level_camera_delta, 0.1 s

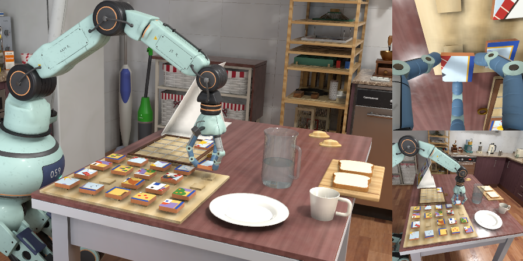R 53 470 1392, 0 100 0, -54 0 84, 52, tips 0 -35 146, 30 18 146, -28 16 146. Base. Camera 527, 1 26 97, 100 -4 0

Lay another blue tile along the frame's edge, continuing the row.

R498486520501525500485t500506498i492494498m506496498
